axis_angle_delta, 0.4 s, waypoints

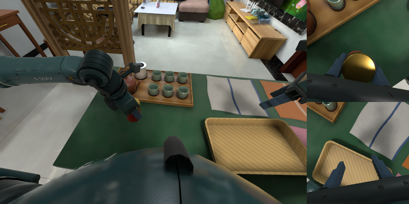R 409 -314 169, 24 24 -94, 70 -71 0, 65. L 358 117 101, 20 -22 -95, -71 -70 1, 55. Base. Head 8 50. Camera 106 11 459, 64 9 -76, 14 -99 0

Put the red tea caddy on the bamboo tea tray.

right position: 0.0 0.0 0.0
left position: 0.9 0.3 4.5; gripper: 5.2
base: 0.0 0.0 0.0
head: -0.1 -0.2
